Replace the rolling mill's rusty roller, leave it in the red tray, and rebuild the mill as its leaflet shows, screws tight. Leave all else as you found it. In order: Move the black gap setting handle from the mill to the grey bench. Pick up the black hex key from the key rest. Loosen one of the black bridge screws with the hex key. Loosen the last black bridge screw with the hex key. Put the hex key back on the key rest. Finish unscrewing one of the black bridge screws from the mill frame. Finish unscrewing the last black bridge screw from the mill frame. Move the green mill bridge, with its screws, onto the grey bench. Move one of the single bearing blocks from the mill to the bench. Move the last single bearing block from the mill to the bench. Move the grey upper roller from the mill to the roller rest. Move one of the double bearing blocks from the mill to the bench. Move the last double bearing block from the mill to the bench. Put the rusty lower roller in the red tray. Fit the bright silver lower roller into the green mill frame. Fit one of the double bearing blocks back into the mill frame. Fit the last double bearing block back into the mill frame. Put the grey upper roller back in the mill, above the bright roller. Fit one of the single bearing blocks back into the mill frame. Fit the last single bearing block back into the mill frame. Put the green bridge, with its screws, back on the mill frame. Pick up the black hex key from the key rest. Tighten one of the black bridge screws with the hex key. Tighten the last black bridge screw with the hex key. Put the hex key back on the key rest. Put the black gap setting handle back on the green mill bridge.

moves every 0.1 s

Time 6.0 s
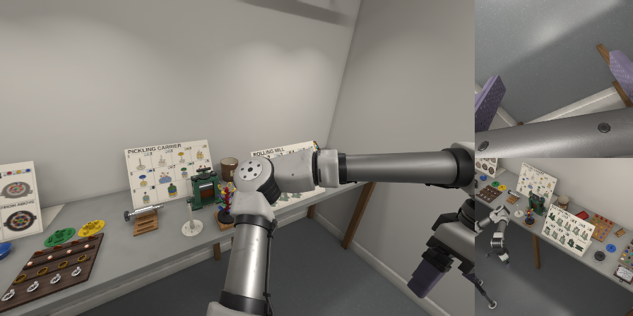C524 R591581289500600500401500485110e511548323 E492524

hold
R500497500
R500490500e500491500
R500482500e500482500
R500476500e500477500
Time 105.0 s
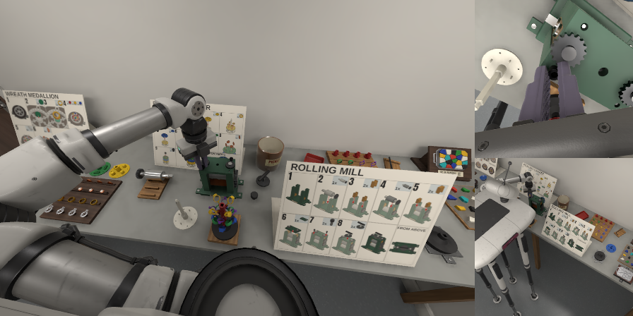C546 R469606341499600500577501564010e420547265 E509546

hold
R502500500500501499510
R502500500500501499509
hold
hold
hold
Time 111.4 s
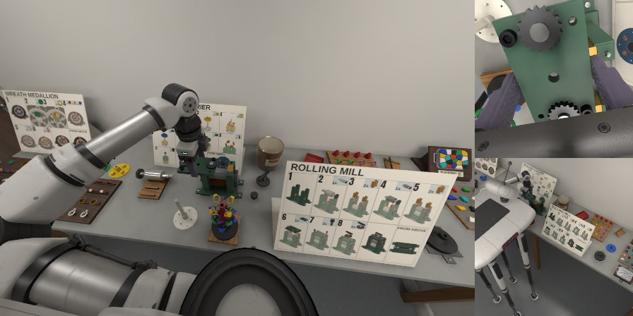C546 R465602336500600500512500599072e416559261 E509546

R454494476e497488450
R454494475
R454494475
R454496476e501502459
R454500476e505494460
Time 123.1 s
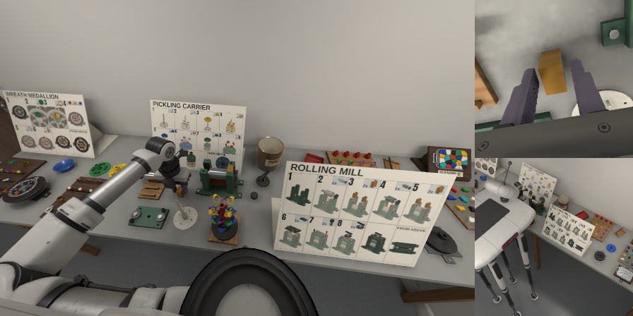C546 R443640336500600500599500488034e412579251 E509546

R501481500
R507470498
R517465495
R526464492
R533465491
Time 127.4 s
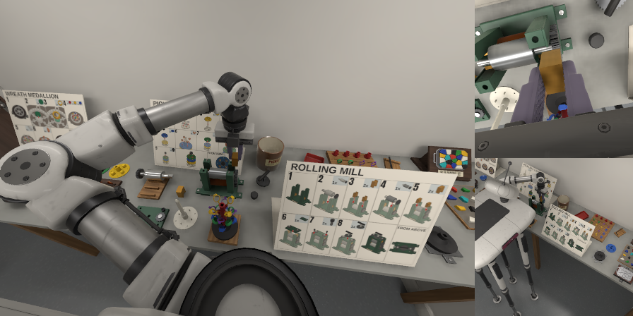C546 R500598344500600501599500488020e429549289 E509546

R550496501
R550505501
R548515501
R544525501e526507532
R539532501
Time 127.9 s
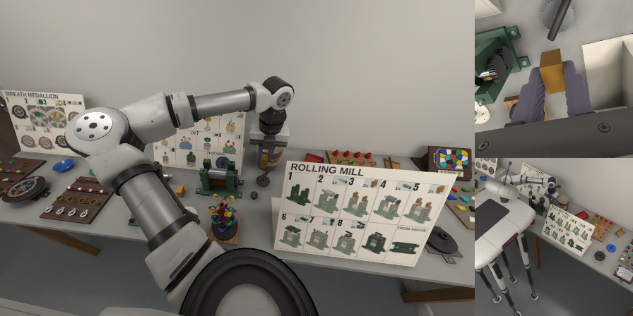C546 R526603345500600501599500488020e444546306 E509546

R535537500
R533539500
R531539500500500499500
R529538501
R524531501
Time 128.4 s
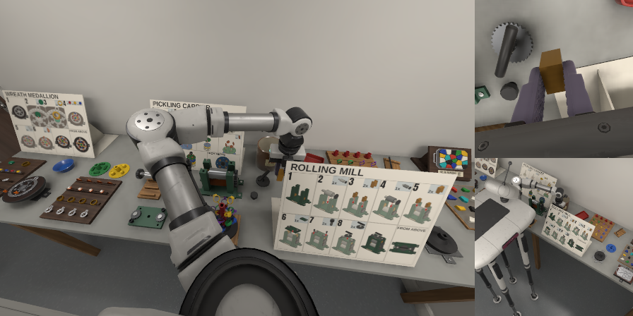C546 R543624345500600500599500488020e456554320 E509546

R518522500
R510511500
hold
R500500500
hold
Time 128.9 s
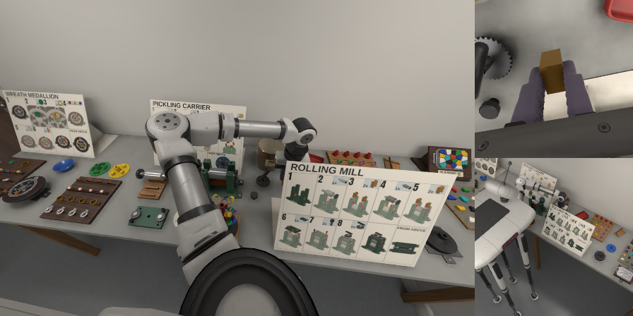C546 R548630345501600501599500488020e461557323 E509546

R500501500
R500508501
R500515501500499500500
R500517501
R500515501
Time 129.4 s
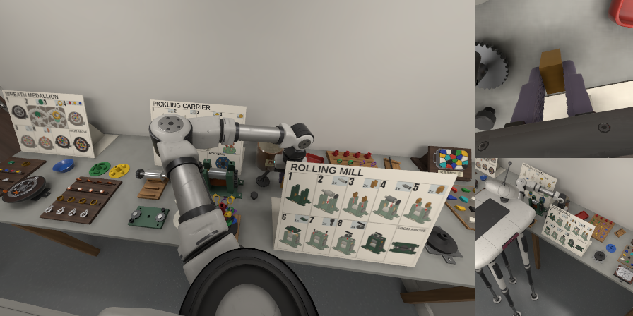C546 R548636346500600501599500489020e461560324 E509546

R500512500
R500509500
R500505500
hold
hold
R499503500500500501514
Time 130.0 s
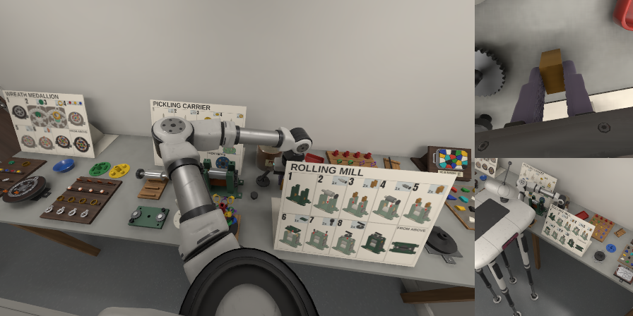C546 R548639346501600501599500489020e461562325 E509546

hold
hold
hold
R500501500
hold
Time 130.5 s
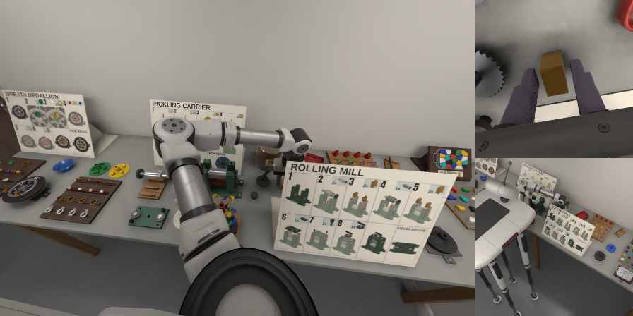C546 R548640346500600501599500489034e462562325 E509546

R500492500
R499479500
R495470500500503500500
R490468500500510500500
R486469500500515500500
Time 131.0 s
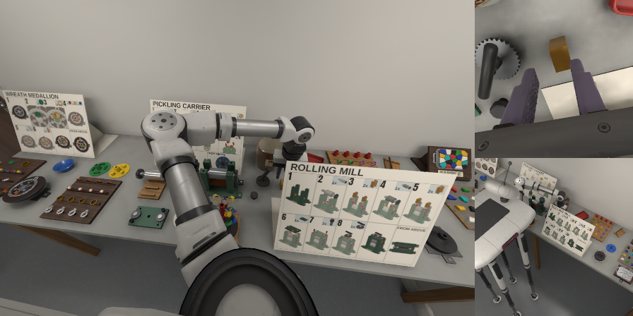C546 R545627346500600501598500480034e459556322 E509546

R483471500500518500500e483494488
R481472500499519500524
R480473500499519500500
R480474500500518500500
R479476500500519501500
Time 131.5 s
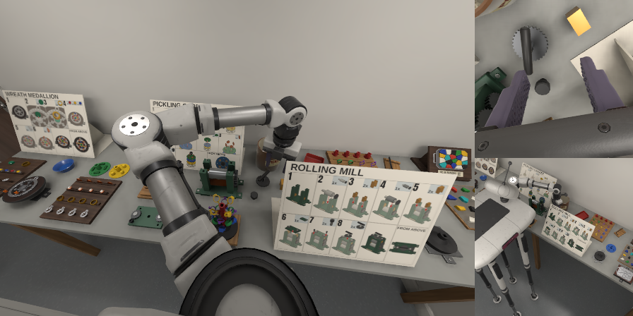C546 R535613346501600501585500448058e450553315 E509546

R477479500500519501500
R476482500500519500500
R474485499499519500500
R473487500499519501500
R471490500500518501500
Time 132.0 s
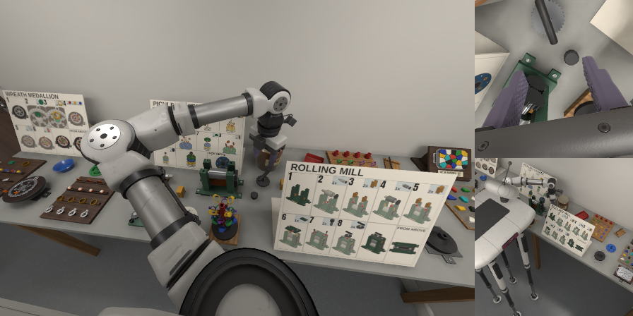C546 R522604346500600500562500422058e441553307 E509546

R470493500500518500500
R469496500500519500500
R467498500500519501500
R467500500500519501500
R467501500500519500500e484502477
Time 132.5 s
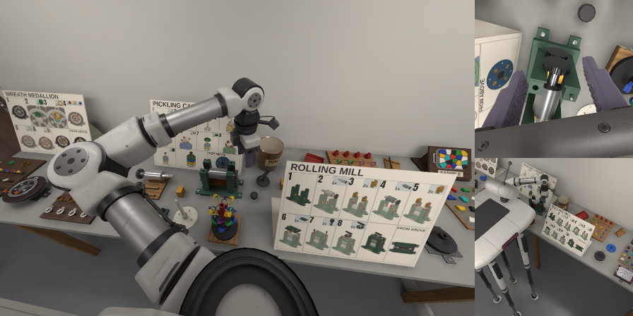C546 R505603345500600500532500405058e431558297 E509546

R469501500500519500500e485495475
R471500499500519501500
R472502499500518501500
R472504500499518501500e489507483
R474506501499516500500e491498481
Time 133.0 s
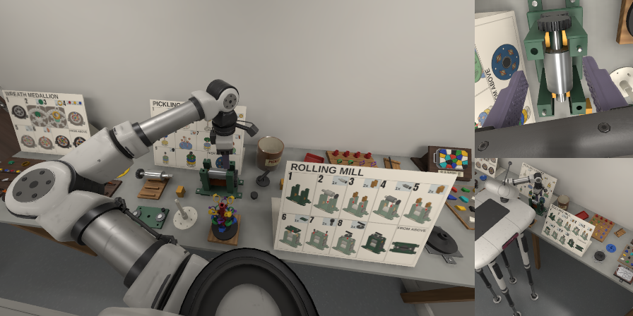C546 R489603345500600500498500400058e424559286 E509546

R477508500500513500500e492496481
R483508500500508500500
hold
R498501500
hold
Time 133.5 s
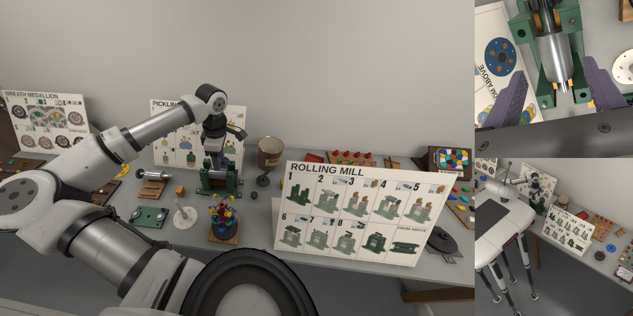C546 R483606345500600499488499401058e421559280 E509546

hold
R500511500501500501500
R501523499
R501532499
R500534500
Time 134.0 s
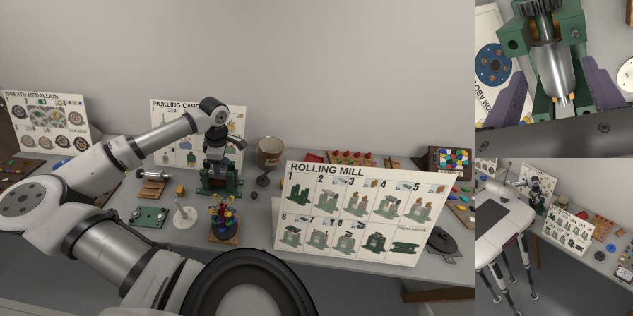C546 R484616345499600500488500401058e421563280 E509546

R500530501
R500522501
R500512500
hold
hold
R500500500500500500460
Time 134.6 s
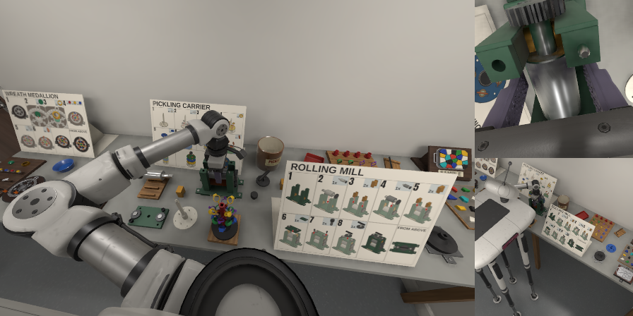C546 R484624345499600500488500401058e420567281 E509546

R500500500500500500460
R500500500500500500460
R500500500500500500460
R500500500500500500460
R500500500500500500490
R500500500500500500490
R500500500500500500490
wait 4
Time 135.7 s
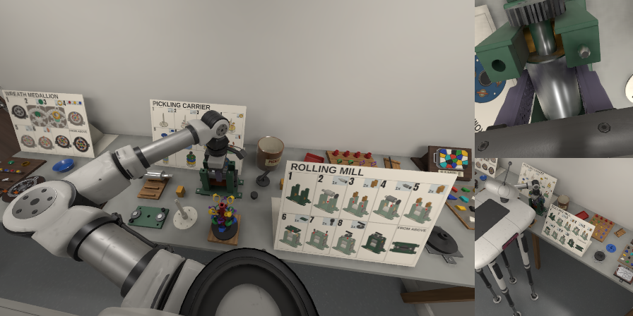C546 R484624345499600500488500401042e420567281 E509546

R500488500
R500476500
R500462500
R499453499
R493455498
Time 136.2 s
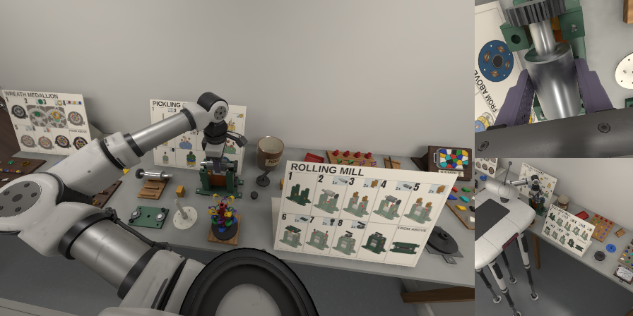C546 R483608345499600500488500401042e421561280 E509546

R484463498
R468476497
R455486496e491493469
R448493495e491490463
R447494494e493493466
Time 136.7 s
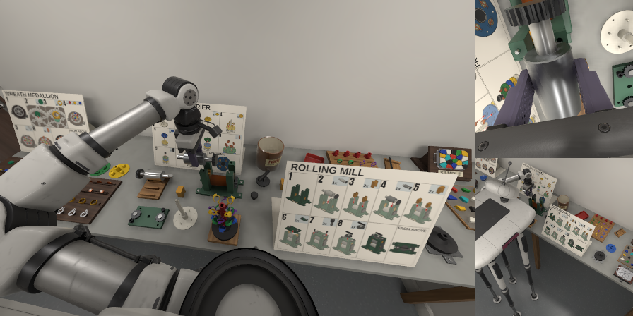C546 R463601343500600500488500401042e418556267 E509546

R448499494500499500500e493503470
R449504495e493509474
R450511496e494511478
R452516496
R454522495500499500500
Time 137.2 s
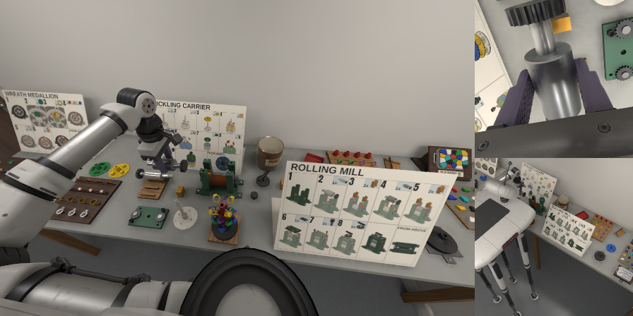C546 R439606341500600500489500401042e414561254 E509546

R456524496
R457525496
R460524496500499501500
R467519496
R475513498
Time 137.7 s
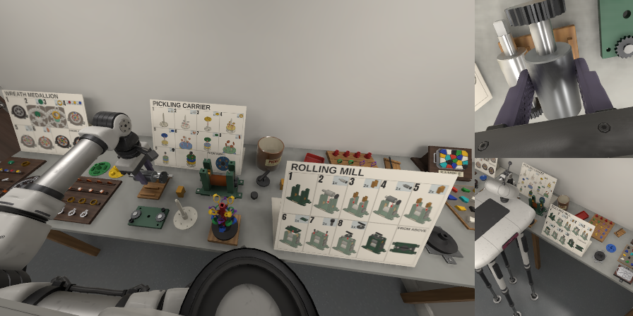C546 R416621338500600500491500400042e413569248 E509546

R487506499
hold
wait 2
R500496500
hold
R499503499
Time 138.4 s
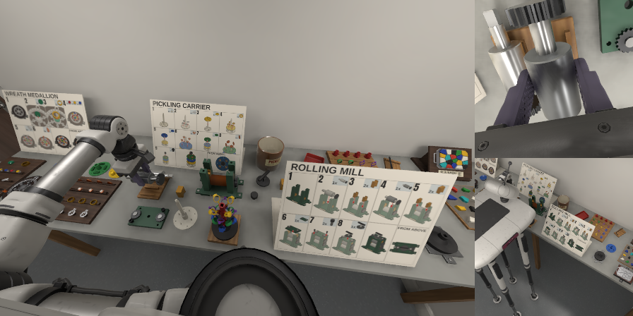C546 R413622338499600500491500400042e413570248 E509546

R496514498500500501500
R496523498500501502500
R498527499
R500524500
R500517499
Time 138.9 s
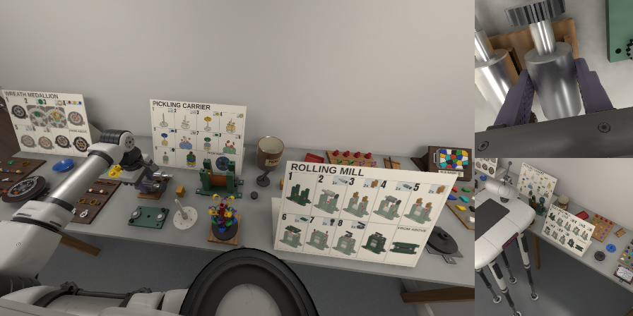C546 R412635338497600500490500401042e412576247 E509546

R500508499
R501501499
hold
hold
R501503501500500500510
R501503501500500500509
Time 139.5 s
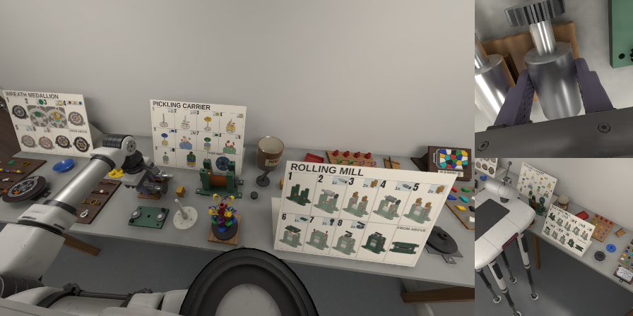C546 R412637338498600501490500401043e412577247 E509546

hold
hold
R500498500
R500485499
R500472499500499500500
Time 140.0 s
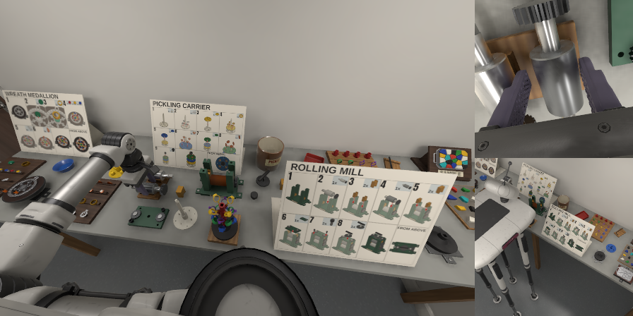C546 R412634338498600500490500401051e412576247 E509546

R504466500500497500500
R510467501500493500500
R516473502500488500500
R520479503500483500500
R523484503500481499500
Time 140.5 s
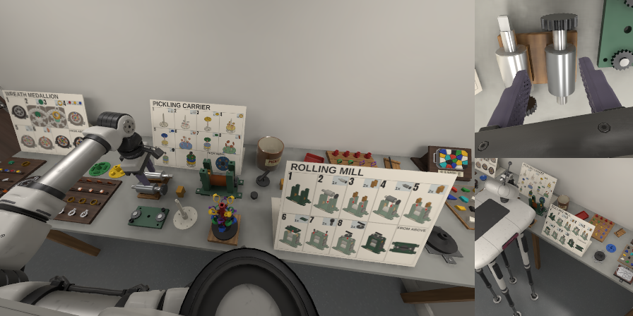C546 R419619339498600500510500401051e413568248 E509546

R524485504500481499482
R525485504500481499500
R525484504500481499500
R524484503500481500500
R525485503500481500500
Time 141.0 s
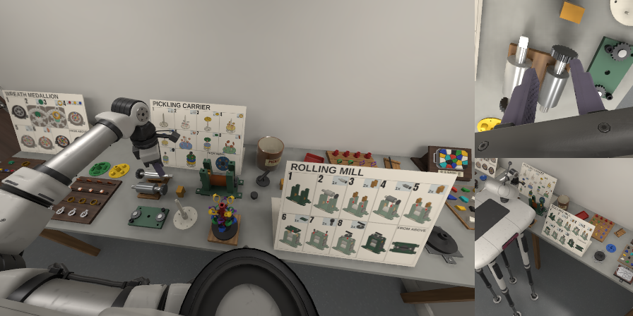C546 R432611341498600500544501410033e414562252 E509546

R525485504500481499500
R525485504500480499500
R524487503500480499500
R525488503500481499500
R525491504500481499500e504491511
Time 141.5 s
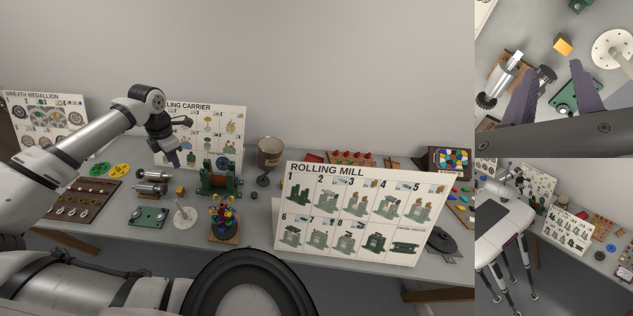C546 R445604343499600499573500432033e416555257 E509546

R525493504500481500500e504492511
R526496504500481500500
R525497504501481500500
R526500504501481499500
R526503504500481499500
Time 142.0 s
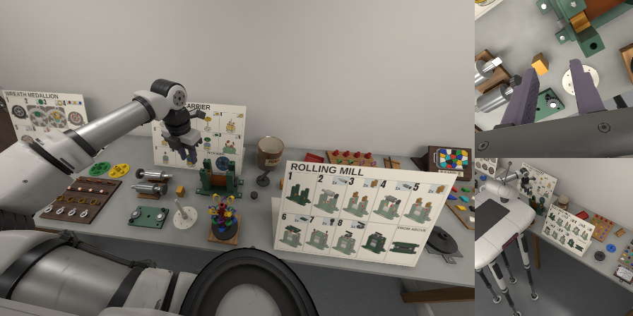C546 R459602345500600500592500461033e419550263 E509546

R526505504500481499500
R525507504500481500500
R521507503500484500500
R516505502501489500500
R509503501501494499500
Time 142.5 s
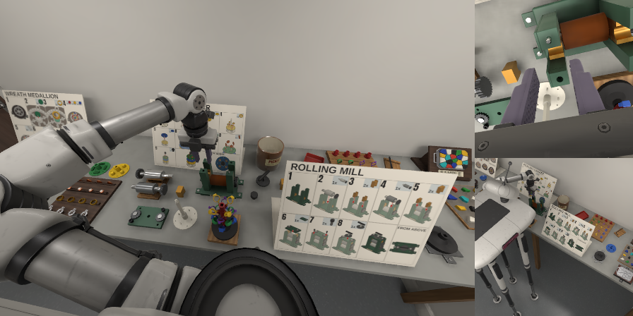C546 R470606346500600501599500487033e421546269 E509546

hold
hold
R499513502500500500500
R500526502499499501500
R501535502
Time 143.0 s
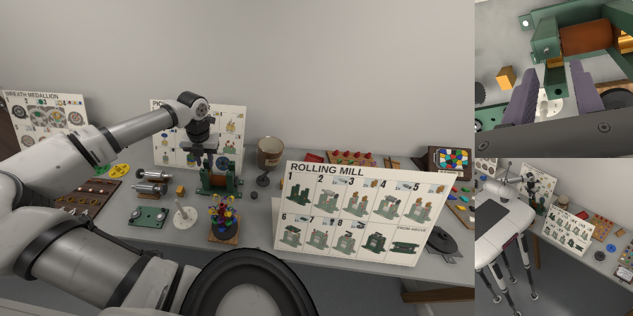C546 R470613347500600500599500489033e421548271 E509546

R500537501
R500533500
R500526500
R500514500
hold
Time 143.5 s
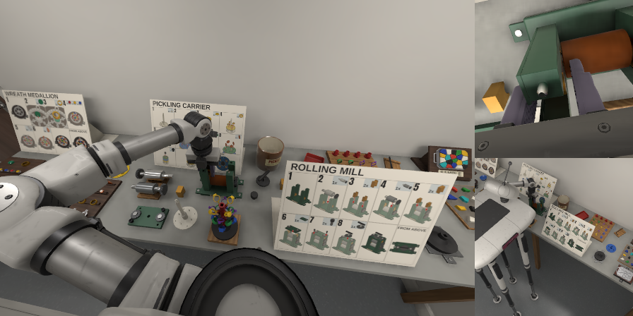C546 R470626347500600499599500489033e420555273 E509546

hold
R500500500501500500466
hold
R500500500500500500500
hold
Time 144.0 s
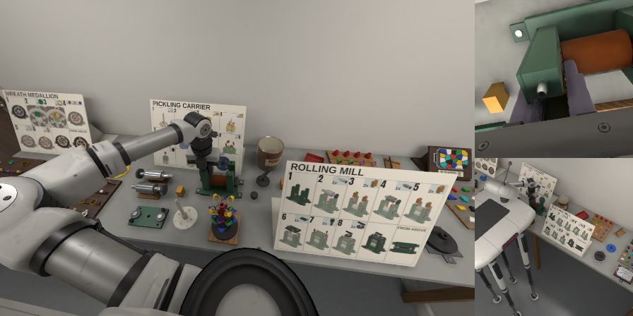C546 R470626347500600500599500489021e420555273 E509546

hold
hold
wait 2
R500488500
R500474500
R500463500
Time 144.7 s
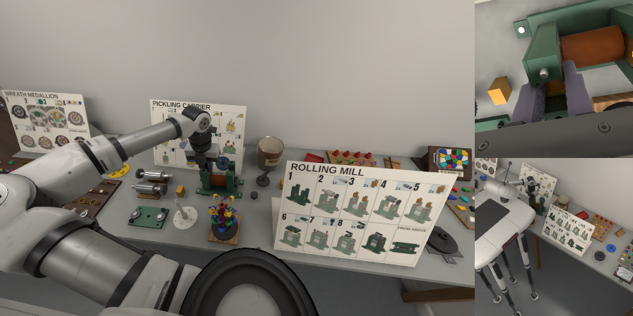C546 R470619347500600500599500489021e420552272 E509546

R500457500
R500454500e504485496
R497456501500501500500e500499500
R484469508500505500500e497509502
R471485516499510500500
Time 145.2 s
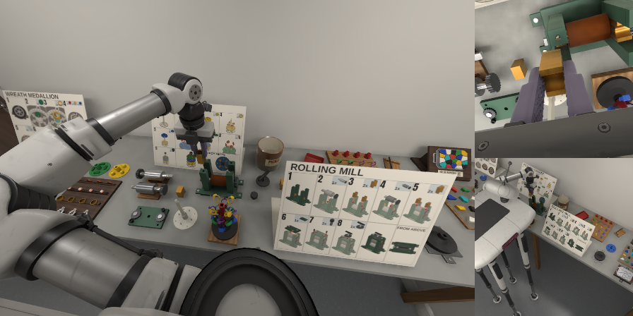C546 R466599349500600500599500484021e421549271 E509546

R466506519499514500500
R467523519500516500500e497512503
R470535516501517500500
R474541514501517500500
R478546512500517501500
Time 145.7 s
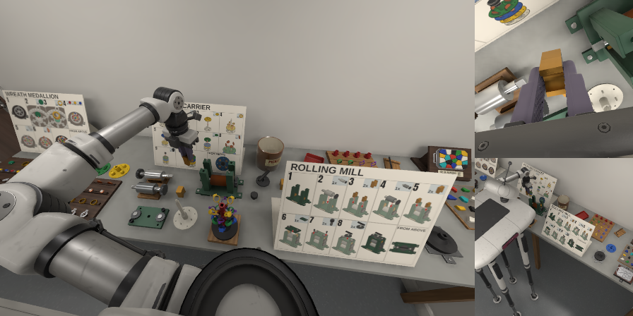C546 R450614358500600500590500456021e419558273 E509546

R480546511500516501500
R484539509500513500500
R488529507501510500500
R494515504
R498505501500502500500
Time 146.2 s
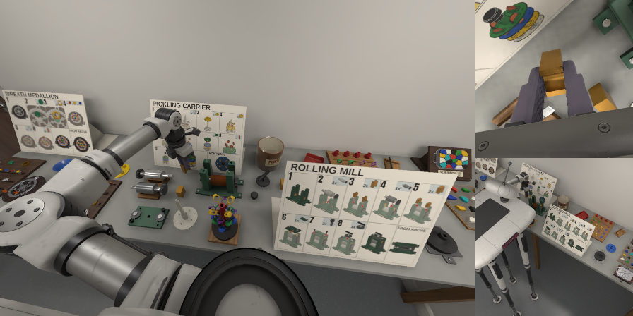C546 R444630361500600500581500441021e418568275 E509546

hold
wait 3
R501498499
hold
hold
hold
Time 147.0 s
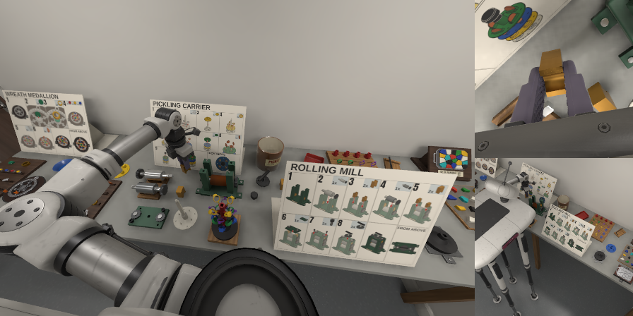C546 R444630361500600500580500440021e418568275 E509546

R500508501
R500516501501500500500
R501518501
R500515500
R500512500
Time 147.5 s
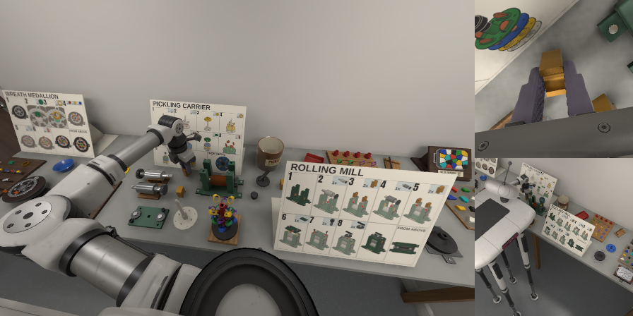C546 R444637361500600500580500440021e417571275 E509546

R500510500
hold
R500502500
hold
hold
R500503500500500500513
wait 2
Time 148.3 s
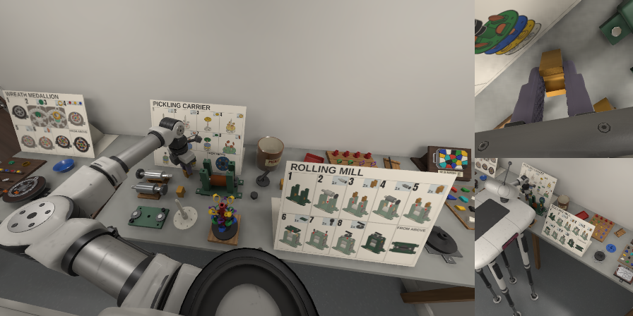C546 R444639362500600500580500440021e417572275 E509546

hold
hold
hold
R500493499
R500481499
